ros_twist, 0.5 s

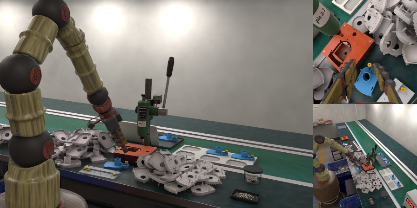R 568 6 106, 49 -14 -86, -67 -69 -27, 44. Base. Camera -725 -763 596, 89 42 -20, 43 -90 3

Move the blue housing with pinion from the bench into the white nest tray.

twist: {linear: {x: -0.039, y: 0.017, z: 0.000}, angular: {x: -0.36, y: -0.22, z: 1.13}}
gripper: {position: 0.044}
cmd_vel: {linear: {x: 0.000, y: 0.000}, angular: {z: 0.000}}
